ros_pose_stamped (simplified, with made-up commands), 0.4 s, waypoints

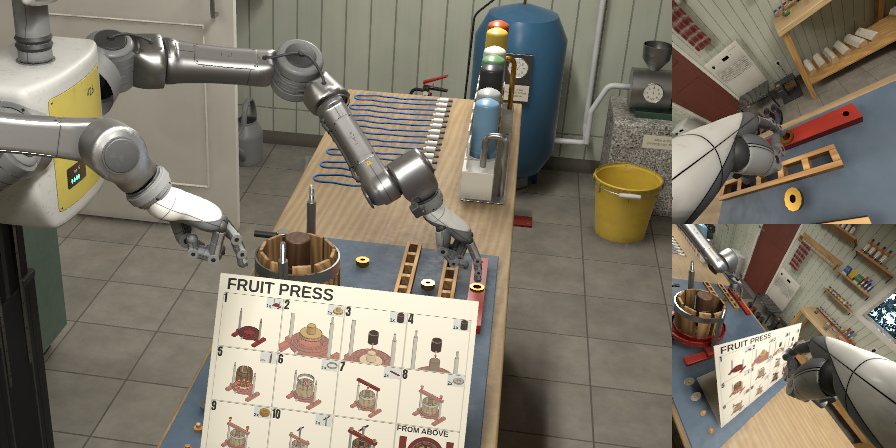R 476 -398 370, 0 0 -100, 91 42 0, 0, tips 27 85 102, 31 118 131, 5 43 69, -11 41 63. L 799 231 68, -13 -4 -99, -96 -26 14, 0, tips 27 -86 102, 31 -118 131, 6 -43 71, -10 -40 63. Base. Camera 898 -1660 1110, -15 88 -45, 98 18 2
right_pose: {position: {x: 0.4756, y: -0.3985, z: 0.3703}, orientation: {x: -0.537, y: -0.843, z: 0.000, w: 0.001}}
right_gripper: {position: 0.0000}
right_thumb: {thumb_x: 0.0271, thumb_y: 0.0847, thumb_z: 0.1024}
right_index: {index_x: 0.0311, index_y: 0.1184, index_z: 0.1309}
right_middle: {middle_x: 0.0054, middle_y: 0.0434, middle_z: 0.0692}
right_ring: {ring_x: -0.0108, ring_y: 0.0408, ring_z: 0.0635}
left_pose: {position: {x: 0.7989, y: 0.2312, z: 0.0678}, orientation: {x: 0.791, y: -0.607, z: -0.040, w: 0.056}}
left_gripper: {position: 0.0000}
left_thumb: {thumb_x: 0.0273, thumb_y: -0.0857, thumb_z: 0.1019}
left_index: {index_x: 0.0309, index_y: -0.1183, index_z: 0.1309}
left_middle: {middle_x: 0.0057, middle_y: -0.0426, middle_z: 0.0714}
left_ring: {ring_x: -0.0104, ring_y: -0.0404, ring_z: 0.0635}
base: {forward: 0.0000, left: 0.0000, turn_left: 0.000}

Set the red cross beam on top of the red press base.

right_pose: {position: {x: 0.4758, y: -0.3986, z: 0.3703}, orientation: {x: -0.537, y: -0.844, z: 0.000, w: 0.001}}
right_thumb: {thumb_x: 0.0272, thumb_y: 0.0845, thumb_z: 0.1037}
right_middle: {middle_x: 0.0056, middle_y: 0.0437, middle_z: 0.0690}
right_ring: {ring_x: -0.0108, ring_y: 0.0404, ring_z: 0.0638}
left_pose: {position: {x: 0.7994, y: 0.2312, z: 0.0624}, orientation: {x: 0.791, y: -0.607, z: -0.040, w: 0.056}}
left_thumb: {thumb_x: 0.0270, thumb_y: -0.0853, thumb_z: 0.1028}
left_index: {index_x: 0.0309, index_y: -0.1182, index_z: 0.1309}
left_middle: {middle_x: 0.0058, middle_y: -0.0424, middle_z: 0.0700}
left_ring: {ring_x: -0.0105, ring_y: -0.0406, ring_z: 0.0636}
